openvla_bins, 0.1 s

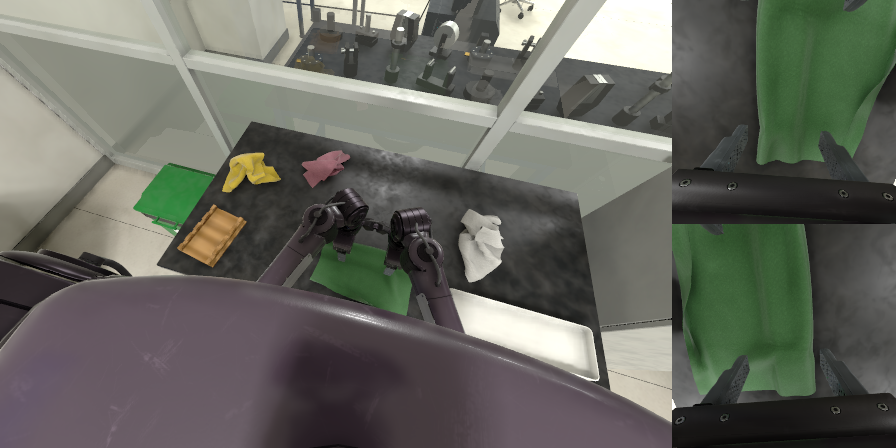R 159 97 727, 0 46 89, 31 -84 44, 79. L 31 60 745, 0 47 88, -31 84 -45, 79. Base. Head 15 62. Camera 1558, 0 -47 -88

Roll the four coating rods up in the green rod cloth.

132 126 125 128 128 128 197 125 125 125 128 128 128 198 128 128 128 128 128
